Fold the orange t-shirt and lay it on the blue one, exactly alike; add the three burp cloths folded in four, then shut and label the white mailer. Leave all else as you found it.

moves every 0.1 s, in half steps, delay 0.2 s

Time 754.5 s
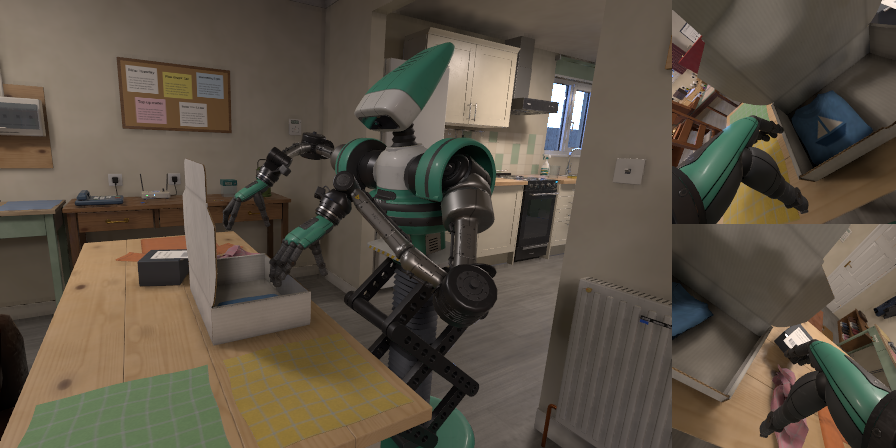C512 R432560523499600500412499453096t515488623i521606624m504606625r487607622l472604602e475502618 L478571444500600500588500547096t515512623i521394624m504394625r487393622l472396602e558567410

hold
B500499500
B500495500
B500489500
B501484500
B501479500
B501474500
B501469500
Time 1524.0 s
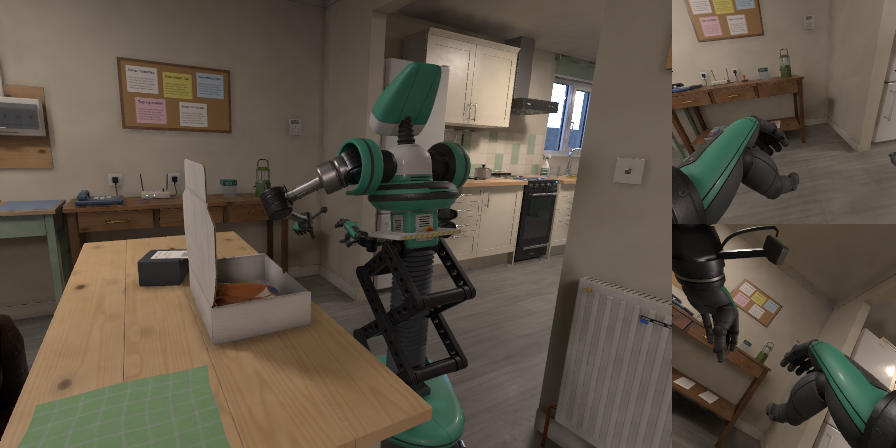C512 R505603683451548573473412539059t515510624i521584626m504584625r488584622l472585609e619583650 L469609689527576559562533429042t515482624i521425626m504425625r487424622l472423609e447551566

L494596475481458470500e570580489
L468582476481458477500e573574488
L449574472482458484500e572564490
L443576459481460486500e573554488
L447584437479460485500e575546485
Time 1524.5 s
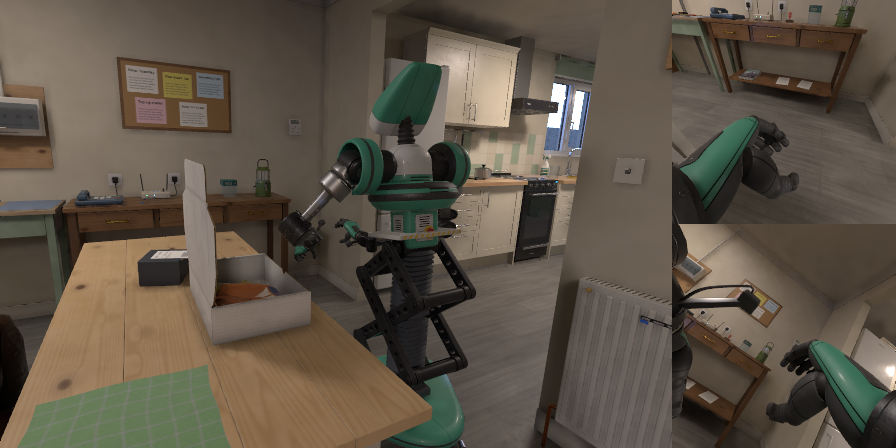C512 R505603683451547573473412539059t515510624i521584626m504584625r488584622l472585609e619583650 L467635682527579555590500457042t515482624i521425626m504425625r487424622l472423609e464573563

L455594416475462483500e574540482
L468602399472464481500e572534481
L483604385471466478500e571528480
L497602377471468478500e568522480
L511596373471470478500e564516480
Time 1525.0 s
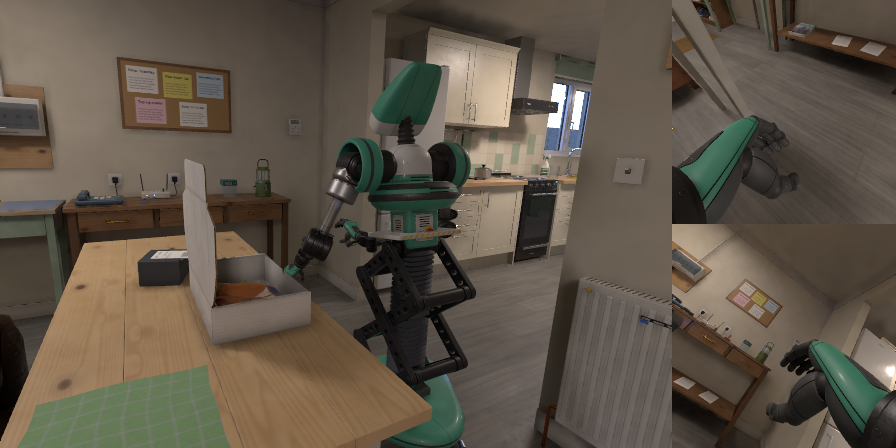C512 R505603683451547573473412539059t515510624i521584626m504584625r488584622l472585609e619583650 L455661660524586545597477493042t515482624i521425626m504425625r487424622l472423609e484585558

L523588374473474479500e558512481
L530576378476476478500e553508483
L536566386477480479500e545504483
L538554399480482483500e539502486
L536544414483486485500e533502487
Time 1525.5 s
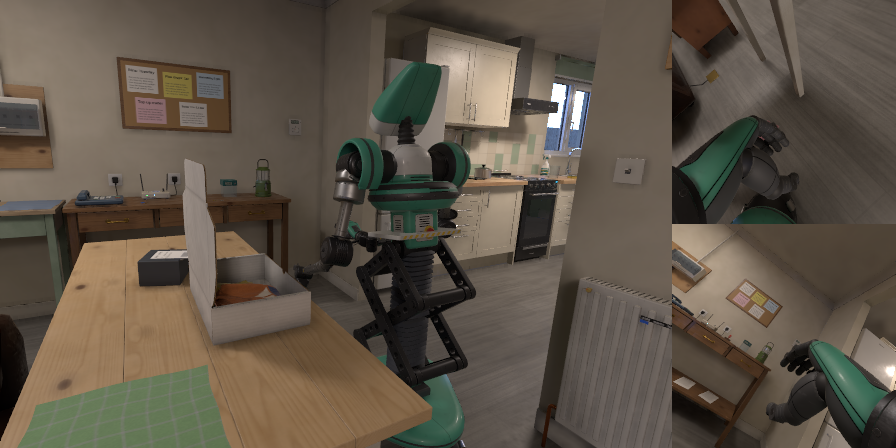C512 R505603683451547573473412539059t515510624i521584626m504584625r488584622l472585609e619583650 L460686624533590529587459526042t515482624i521425626m504425625r487424622l472423609e500589552

L532532433488488488500e527500491
L526522450492492490500e519500495
L514512469494496494500
L508506486497498498500
hold
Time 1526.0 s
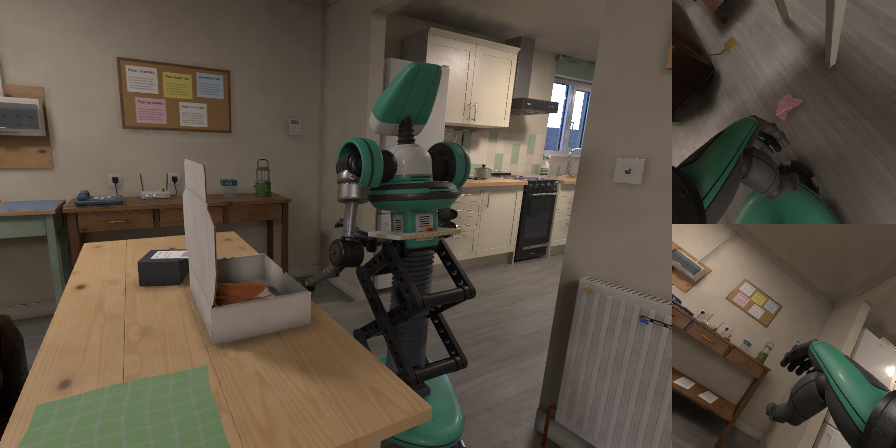C512 R505603683451547573473412539059t515510624i521584626m504584625r488584622l472585609e618583650 L469695605541588523578453540042t515482624i521425626m504425625r487424622l472423609e509589549

hold
hold
R500502500 L498502499
R500512500e501514503 L499512497498500499500e484510492
R501524498e501528503 L501522498e475520487
R500536500498500499500e502540504 L502534497e481530486
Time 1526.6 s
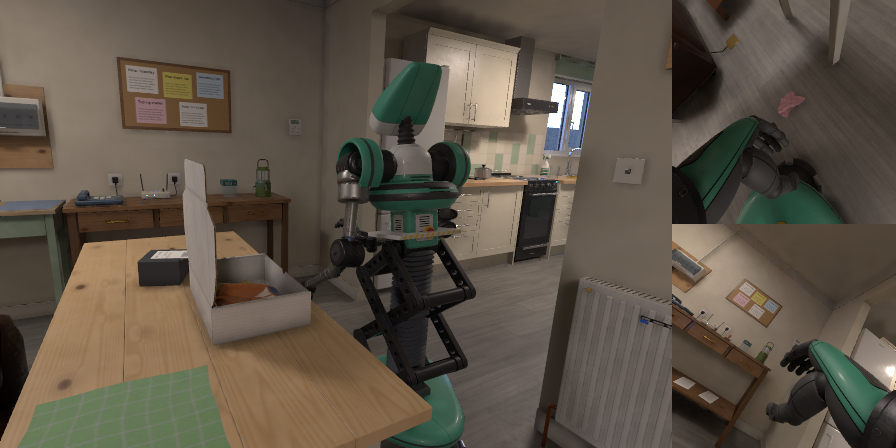C512 R505603683451547573473412539059t515510624i521584626m504584625r488584622l472585609e618583650 L469696604541588522578453541042t515482624i521425626m504425625r487424622l472423609e509589549

R499542502e501546505 L501540498e490538494
R500552500e500552504 L501548498e495544501
R501552498e500552504 L502550501500500500500e497546505
R500548500500500500500e501550505 L501548498e498544503
R500542500e501550505 L501542498e500542500
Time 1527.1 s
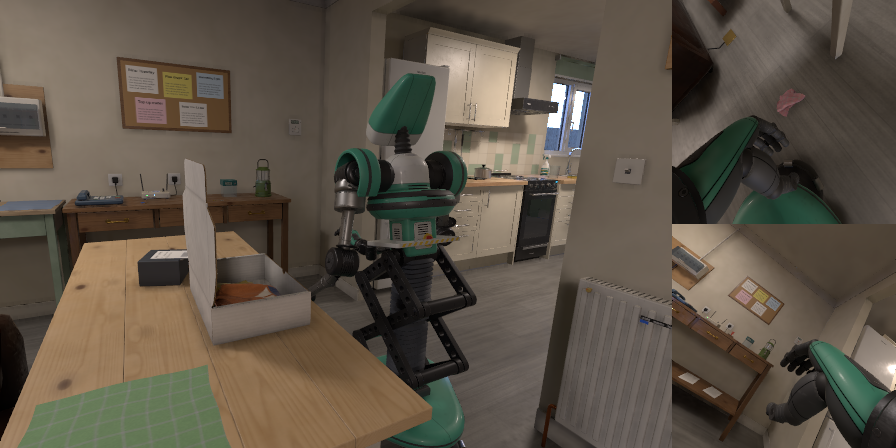C512 R505615683451548573473413540059t515510624i521584626m504584625r488584622l472585609e618594651 L470706603542588521578453542042t515482624i521425626m504425625r487424622l472423609e505597547

R500538500e502548508 L501538498500500500500e499542497
R500540500e502550508 L500538500e499542497
R500538500e502552508 L500538500e499542497
R500538500500500500500e503552507 L500540500e499542497
R500538500e501552505 L501538498e499542497
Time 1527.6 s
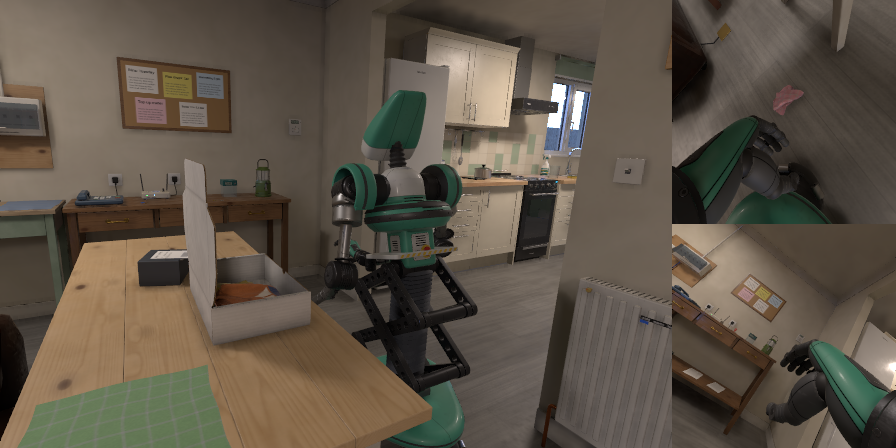C512 R505627683451549572472413540059t515510624i521584626m504584625r488584622l472585609e619607653 L470719602542588521578453542042t515482624i521425626m504425625r487424622l472423609e505609547

R500540500e500552507 L500538500500500500500e499542497
R500542500e500552507 L500542500e498544499
R501538498e500554507 L500540500e499542497
R500536500e500554507 L500536500e500542496
R500540500e500554507 L500540500e499542497
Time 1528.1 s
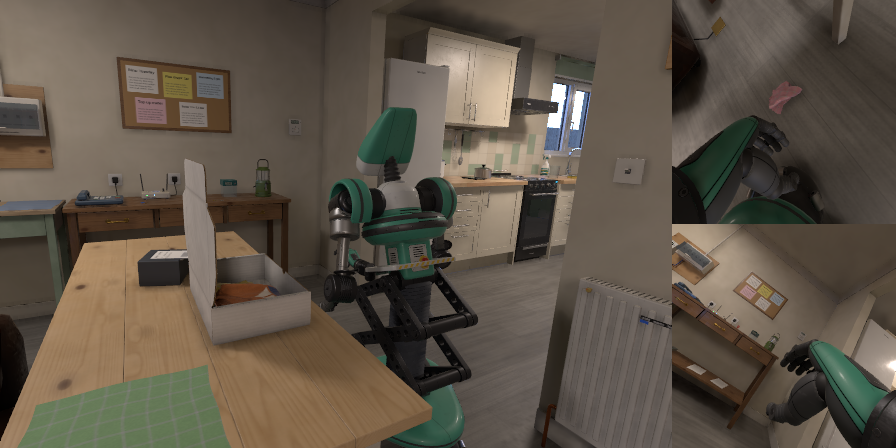C512 R505639683451549572472413540059t515510624i521584626m504584625r488584622l472585609e619622655 L470730602542588521578453542042t515482624i521425626m504425625r487424622l472423609e504621547

R500540500e500554507 L499540502e498542499
R500536500e501554505 L499538502e498542496
R500536500e501556505 L499538502e498542496
R500536500e500556507 L499538502e499542497
R499534502e500556507 L498534503e499540497
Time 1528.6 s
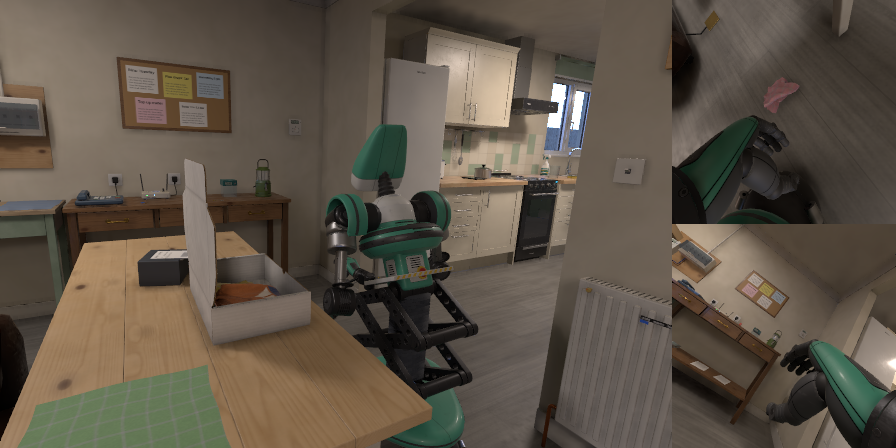C512 R505649683451549572472413540059t515510624i521584626m504584625r488584622l472585609e619636656 L470741602542588521578453542042t515482624i521425626m504425625r487424622l472423609e504632546

R499524502502500501500e500554507 L498528503502500501500e500538493
R500514500e500546507 L497518505e500530493
R500504500502500501500e500524504 L497508505e499516495
L498500503503500499500
hold
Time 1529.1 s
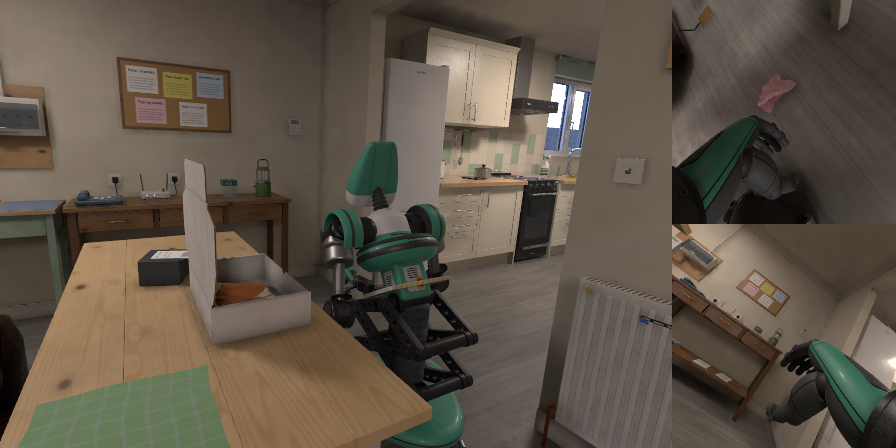C512 R505657683451548573472412540059t515510624i521584626m504584625r488584622l472585609e620651658 L469749603542589521578453542042t515482624i521425626m504425625r487424622l472423609e504643545

hold
hold
R500502500 L501504498t500501500i500499500m500499500r500499500l500499500
L502512492499504502500t500506500i500494500m500494500r500494500l501495500
L505522484496508502500t500512500i500488500m500488500r500488500l500488500
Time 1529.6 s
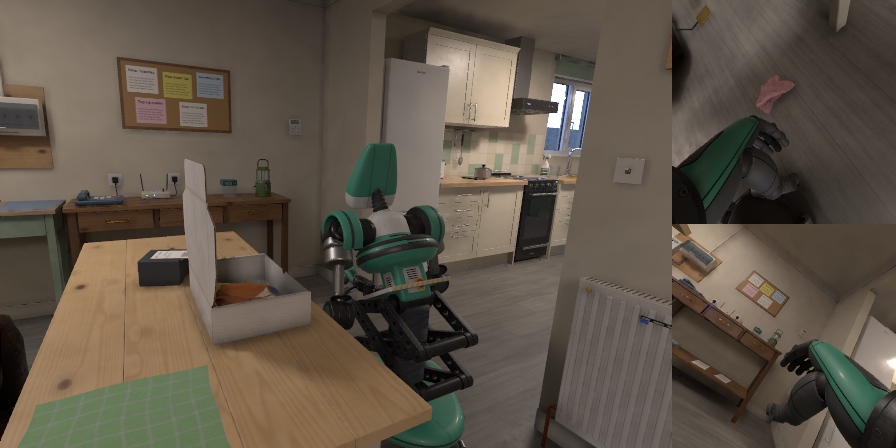C512 R505657683451548573473412539059t515510624i521584626m504584625r488584622l472585609e619652659 L469749604542588522578453541042t515482624i521425626m504425625r487424622l472423609e503643544

L505530477495510504500t500516500i500484500m500484500r500484500l500484498
L504534474497512505500t500518500i500483500m500482500r500483500l500484496
L505536473495514504500i500488500r500488500
L503538472494514506500l500495498
L504540470494514506500
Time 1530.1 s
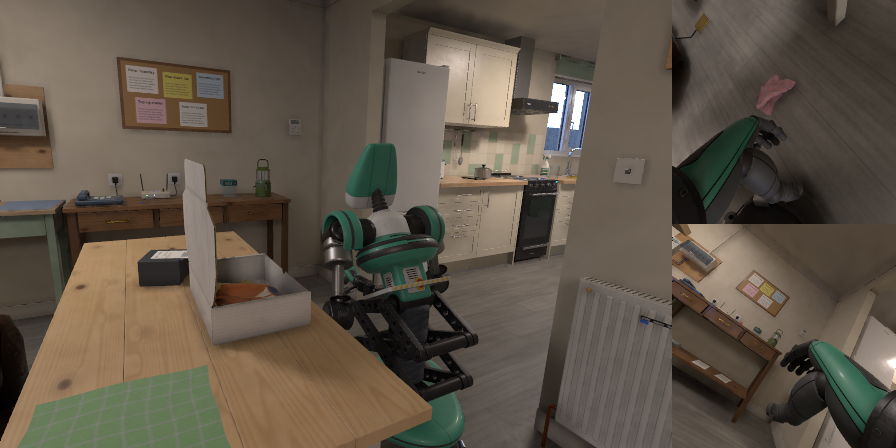C512 R505657683451548573473412539059t515510624i521584626m504584625r488584622l472585609e619652659 L470755599541590517582456536074t515498624i521408626m504408625r487408622l472406607e503644545

L507540469494514506500
L507540469494516506500
L506540471496516507500
L503538472497514505500
L504534474495512504500
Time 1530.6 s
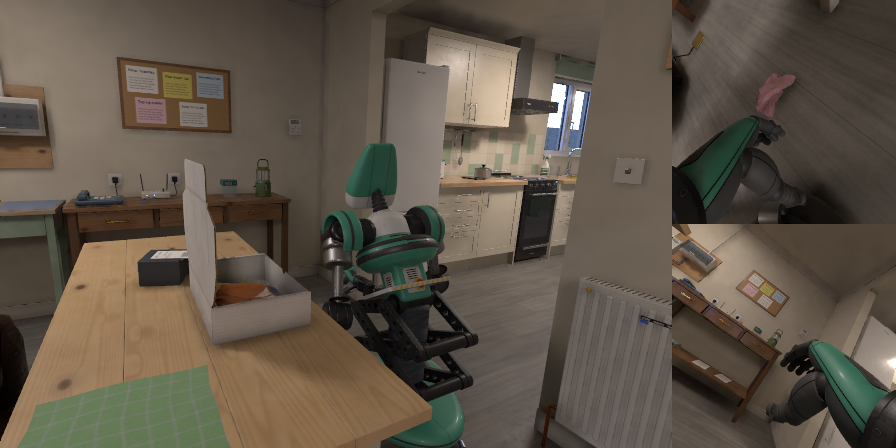C512 R505657683451548573473412539059t515510624i521584626m504584625r488584622l472585609e619652659 L471766591538592506589462526088t515505624i521402626m504402625r487401622l472401605e502646548

L502530478495510504500
L504524481497508505500
L502514489
L500504496500502500500
hold
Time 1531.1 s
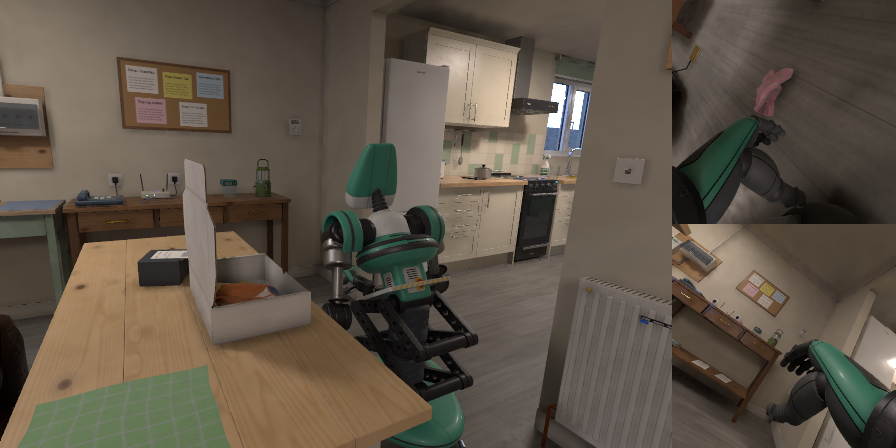C512 R505657683451548573473412539059t515510624i521584626m504584625r488584622l472585609e619652659 L471775584534594499593466517088t515505624i521402626m504402625r487401622l472401605e502648552

hold
B500501500
B502509500
B505523500
B509538500
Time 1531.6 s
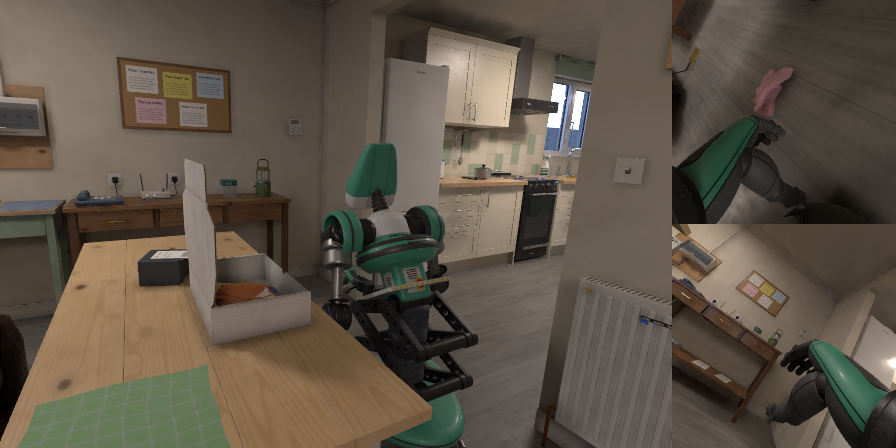C512 R505657683451548573473412539059t515510624i521584626m504584625r488584622l472585609e619652659 L471776583534594499593467516088t515505624i521402626m504402625r487401622l472401605e502648553

B511547500
B512550500
B511547500
B509538500
B506524501
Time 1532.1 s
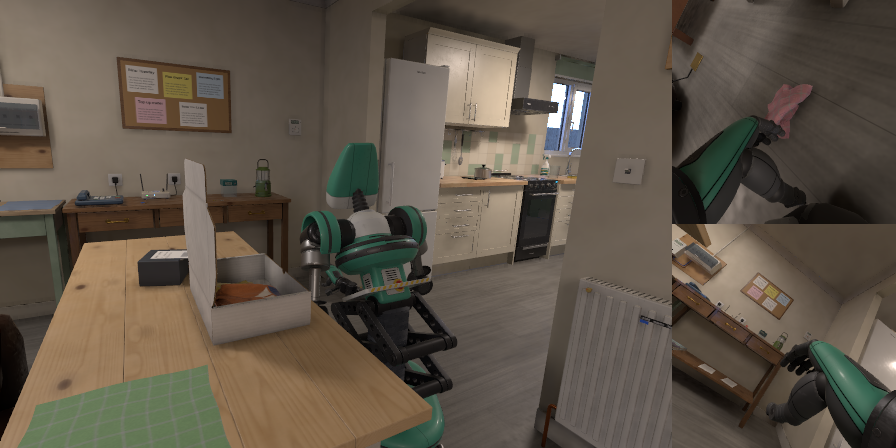C512 R482657677451548573473412539059t515510624i521584626m504584625r488584622l472585609e599652653 L449776577534594499593466517088t515505624i521402626m504402625r487401622l472401605e482649547

hold
L502496501499500502500
hold
L500500500
hold
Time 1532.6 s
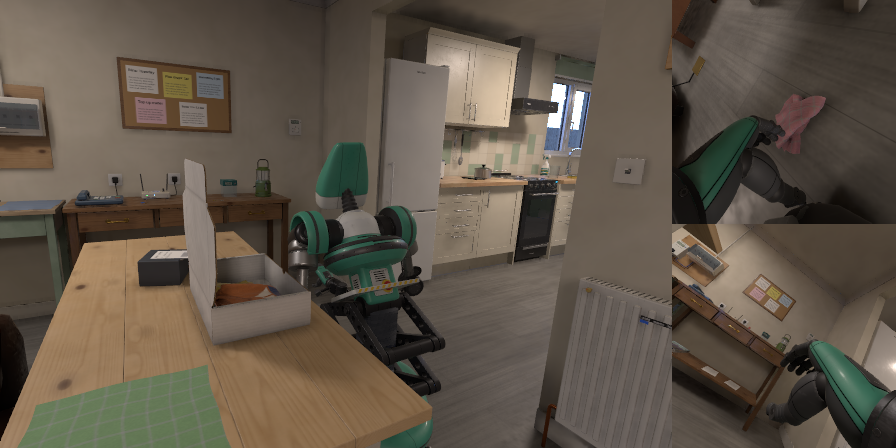C512 R474657675451548573473412539059t515510624i521584626m504584625r488584622l472585609e588652650 L441776575534594499593467517088t515505624i521402626m504402625r487401622l472401605e471649544

hold
hold
hold
B504504500
B512513500
B520522500
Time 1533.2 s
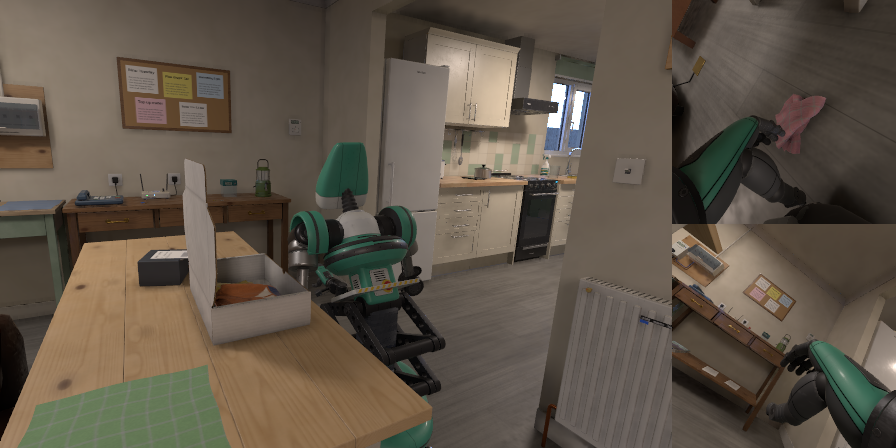C512 R474657675451548573473412539059t515510624i521584626m504584625r488584622l472585609e588652650 L440776575534594499593467517088t515505624i521402626m504402625r487401622l472401605e471649544

B523525500
B518520500
hold
hold
hold
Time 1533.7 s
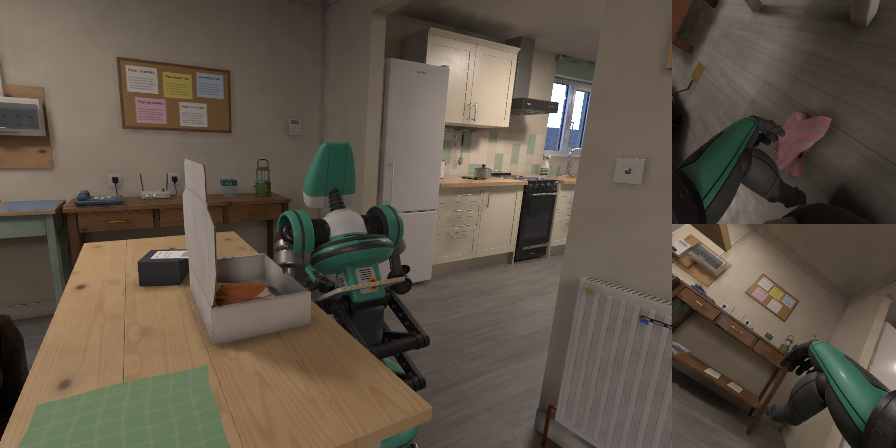C512 R460657679451548573472412539059t515510624i521584626m504584625r488584622l472585609e575652654 L427776579534594499593466517088t515505624i521402626m504402625r487401622l472401605e458649548

hold
hold
hold
hold
hold
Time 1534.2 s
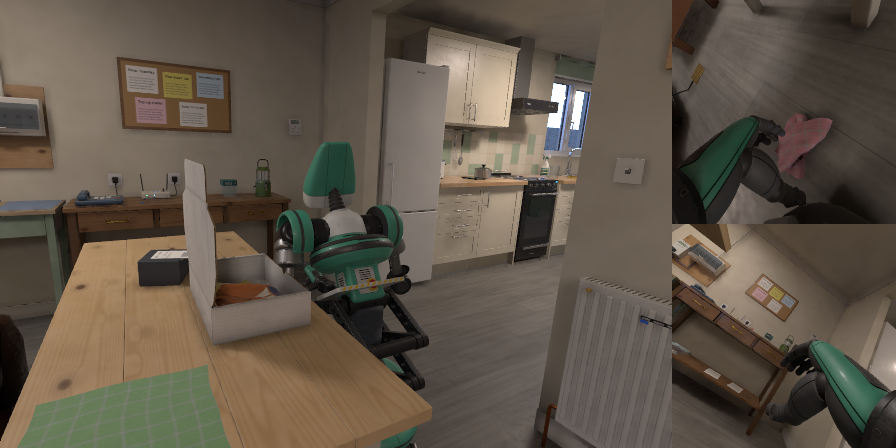C512 R461657678451548573473412539059t515510624i521584626m504584625r488584622l472585609e575652654 L427776578534594499593467517088t515505624i521402626m504402625r487401622l472401605e458649548

Lt500498500i500499500m500501500
L500502500500498500500t500495500i500504500m500505500r500504500l500504502
L497506501500496500500
L497510501502496501500
L497510501502496501500t500498500i500499499m500501500r500502500
L497510501500494500500t500499500i500501499
L496510500500494500500i500501500e488506512
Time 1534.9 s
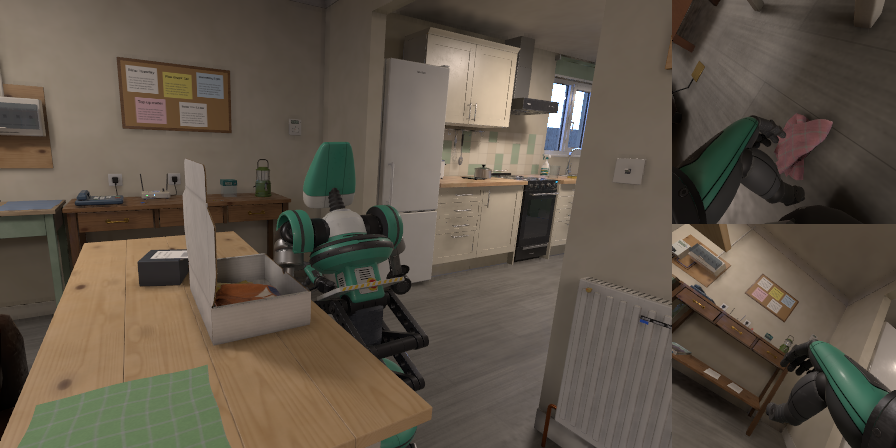C512 R461657678451548573473412539059t515510624i521584626m504584625r488584622l472585609e575652654 L427777579534594500592467518080t515500624i521405626m504406625r487405622l472405607e458649549

L496510500502494501500e485504510
L496510500502494501500e489506510
L497510501500494500500t500501500e493506512
L499510502500494500500
L498510499
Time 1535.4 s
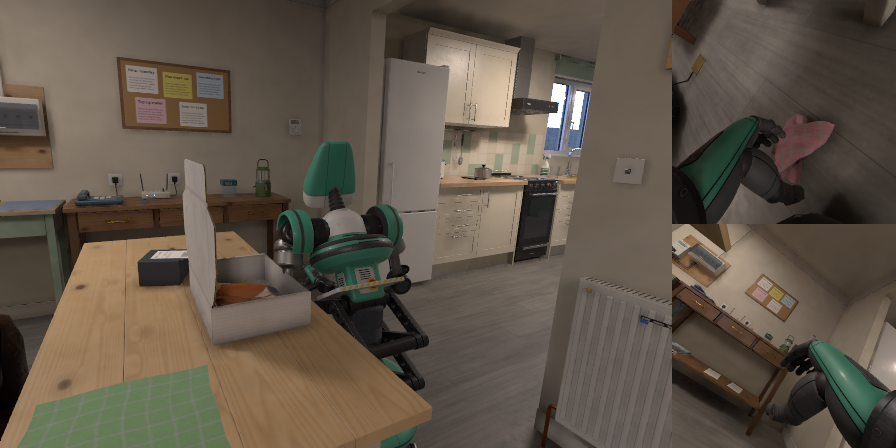C512 R461657678451548573473412539059t515510624i521584626m504584625r488584622l472585609e575652654 L426780579533594503591467523078t515499624i521406626m504406625r487406622l472405607e456651552

L500512500501496498500
L498512499502494501500
L498510499502494501500
L499510502
L500510500
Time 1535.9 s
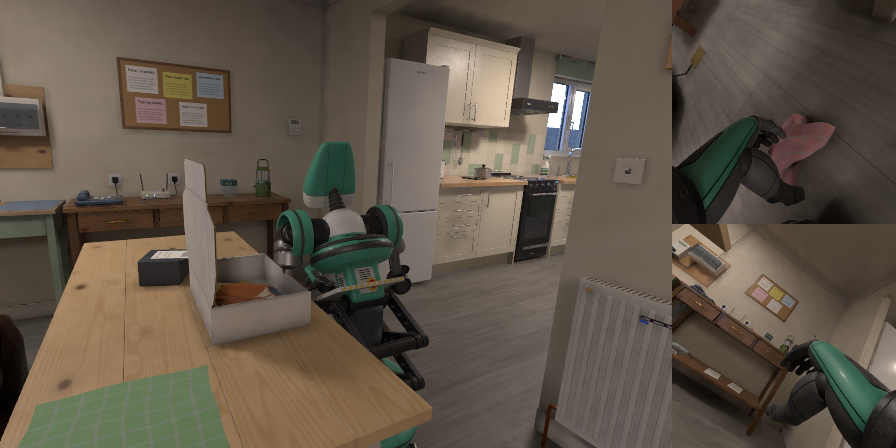C512 R461657678451548573473412539059t515510624i521584626m504584625r488584622l472585609e575652654 L426783579534594505590466527079t515500624i521406626m504406625r487406622l472405607e455653556

L500510500
L500510500
L500512500
L500512500
L500510500
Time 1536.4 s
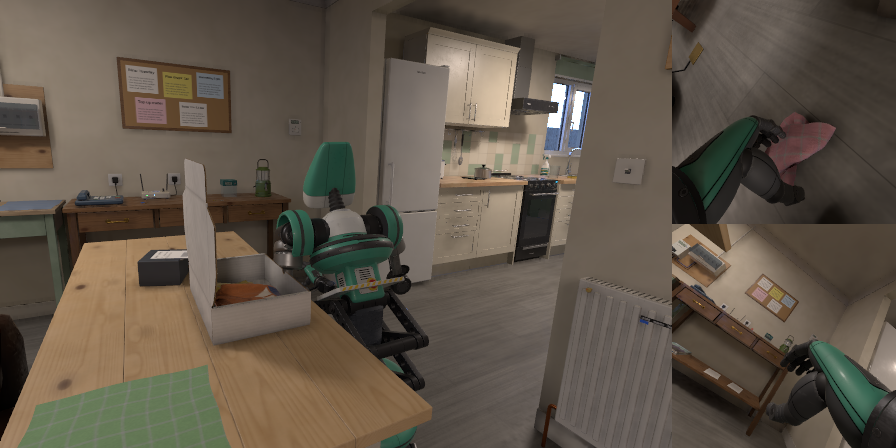C512 R461657678451548573473412539059t515510624i521584626m504584625r488584622l472585609e575652654 L426786579533594506590466529079t515500624i521406626m504406625r487406622l472405607e454654561

L500510500
L498510499
L498510499
L500510500
L500512500
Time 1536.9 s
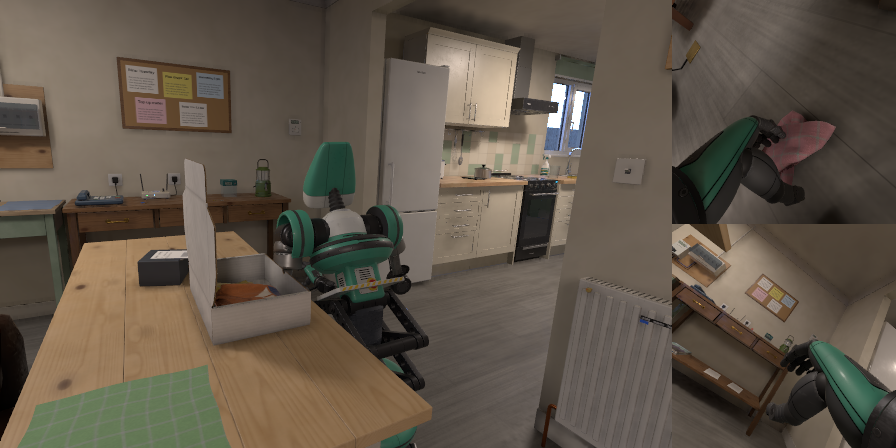C512 R461657678451548573473412539059t515510624i521584626m504584625r488584622l472585609e575652654 L426790579533594506590466528079t515500624i521406626m504406625r487406622l472405607e452656567

L499510502
L500506500
hold
L500500500
hold
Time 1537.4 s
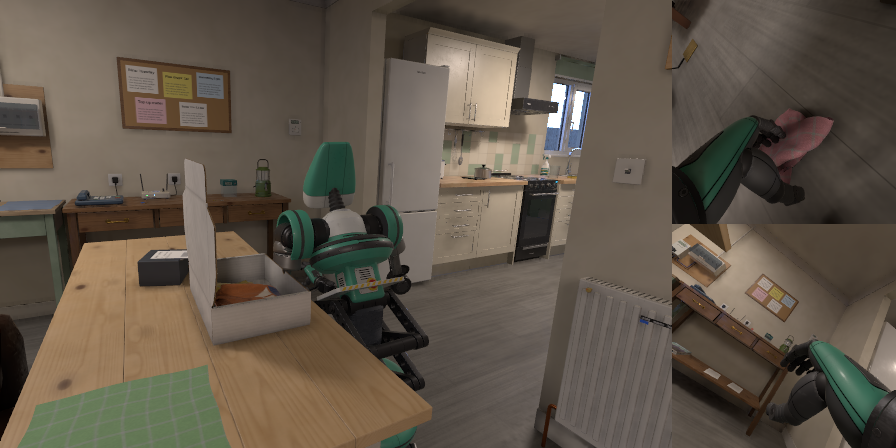C512 R461657678451548573473412539059t515510624i521584626m504584625r488584622l472585609e575652654 L426792579533594506590466529079t515500624i521406626m504406625r487406622l472405607e448657576

hold
hold
Lt500498500m500501500l500501500
L500500500t500494500i500504500m500505500r500504500l500504502
Ll500503501
Lt500494500i500504500m500505500r500504500l500506502
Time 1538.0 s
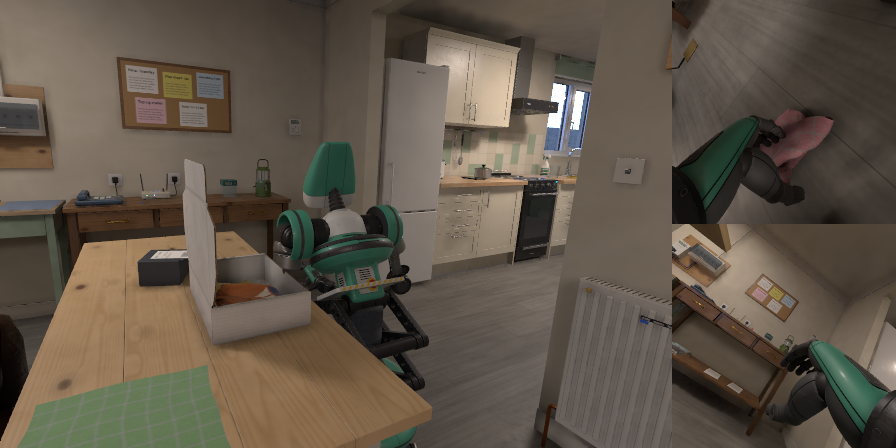C512 R461657678451548573473412539059t515510624i521584626m504584625r488584622l472585609e575652654 L426793579533594506590466529078t515499624i521406626m504407625r487406622l472406607e448657577

Lt500494500i500504500m500505500r500504500l500508501
Lt500495500i500504500m500505500r500504500
Lt500495500i500504500m500505500r500504500l500505500
Lt500495500i500504500m500505500r500504500l500504500
Li500504500m500505500r500504500l500505500
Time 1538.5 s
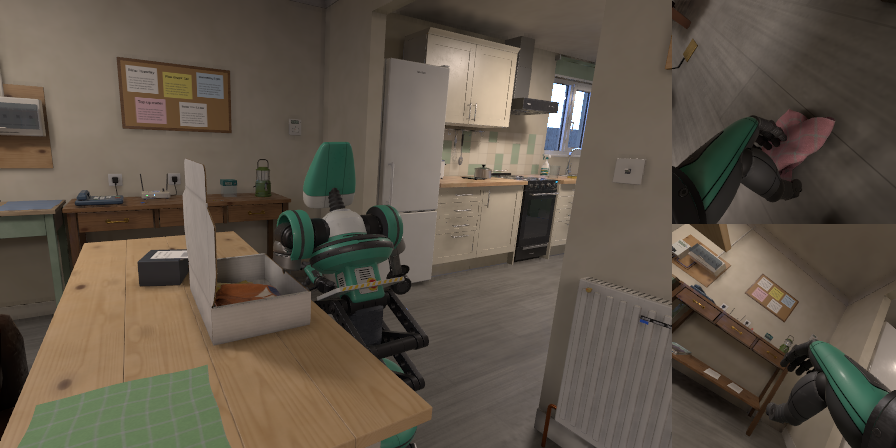C512 R461657678451548573473412539059t515510624i521584626m504584625r488584622l472585609e575652654 L426793579533594506590466529061t515490624i521413626m504415625r487413622l472416609e448657577

Lt500496500i500504500m500505500r500505500
Lt500496500i500504500m500505500r500505500l500504500
Lt500496500i500505500m500505500r500505500l500505500
Lt500496500i500505500m500505500r500505500
Lt500496500i500505500m500505500r500505500l500505500
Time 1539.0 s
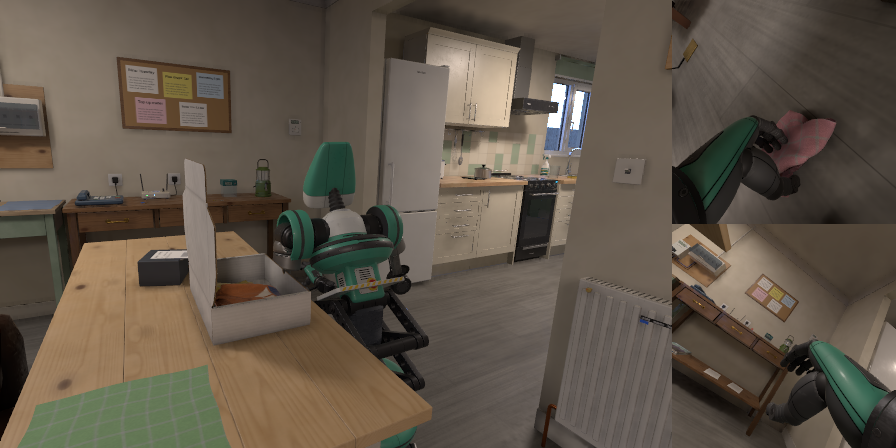C512 R461657678451548573473412539059t515510624i521584626m504584625r488584622l472585609e575652654 L426793579533594506590466529049t515484624i521419626m504422625r487420622l472422609e448657577

Li500506500m500505500r500506500l500505500
Lt500496500i500506500m500505500r500506500l500505500
Li500506500m500505500r500506500l500505500
Lt500496500i500506500m500505500r500506500l500505500
Lt500496500i500506500m500505500r500506500l500505500
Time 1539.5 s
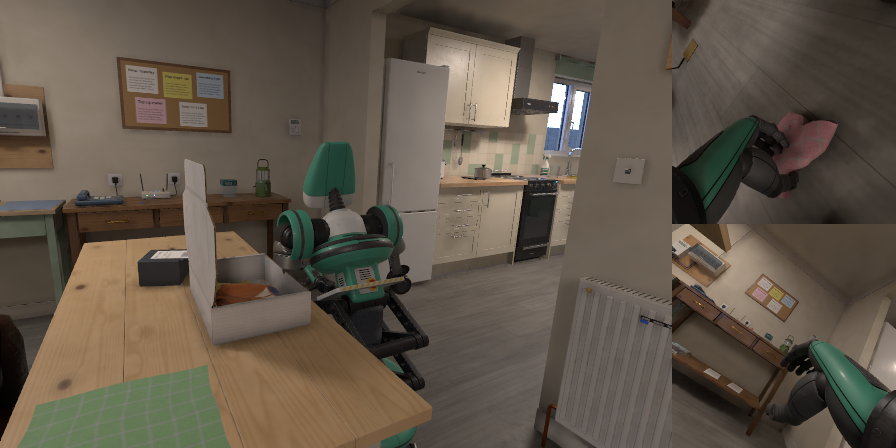C512 R461657678451548573473412539059t515510624i521584626m504584625r488584622l472585609e575652654 L426793579533594506590466529035t515479624i521428626m504430625r487428622l472430609e448657577

Lt500496500i500506500m500505500r500506500l500505500
Lt500496500i500506500m500505500r500506500l500506500
Lt500496500i500506500m500505500r500506500l500506500
Lt500496500i500506500m500505500r500506499l500506500
Lt500495500i500506500m500505500r500506499l500506500
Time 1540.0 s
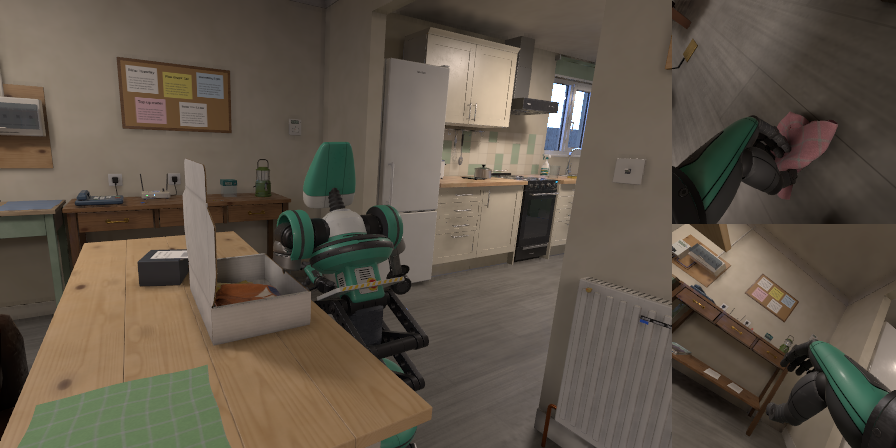C512 R461657678451548573473412539059t515510624i521584626m504584625r488584622l472585609e575652654 L426793579533594506590466529023t515474624i521436626m504437625r487436622l472437609e448657577

Lt500495500i500506500m500505500r500506500l500506500
Lt500495500i500507500m500505500r500505500l501506500
Lt499495500i500507500m500506500r500505500l501506500
Lt499495500i500507499m500506500r500506500
Lt500495500i500507498m500506500r500505500
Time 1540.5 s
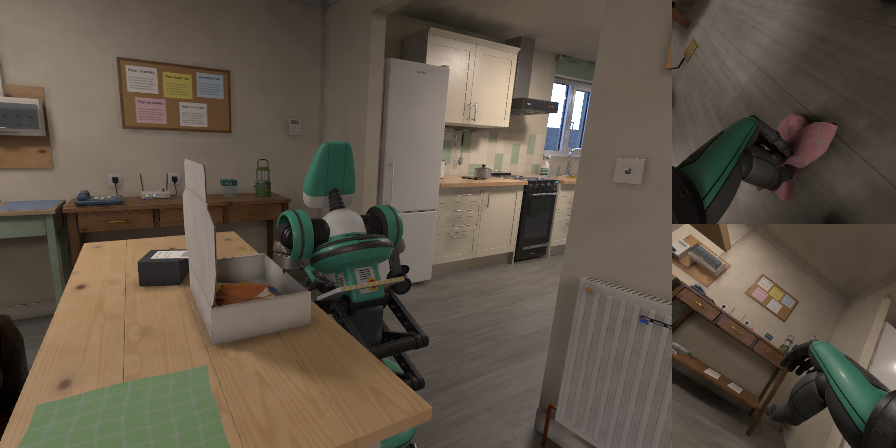C512 R461657678451548573473412539059t515510624i521584626m504584625r488584622l472585609e575652654 L426793579533594506590466529007t516467624i521445626m504445626r487446622l472447610e448657577

Lt500494500m500506499r500505500
Lt500494500l500501500
Lt500493499
Lt501493498i499502499
Lt503479492i498511496m501507497
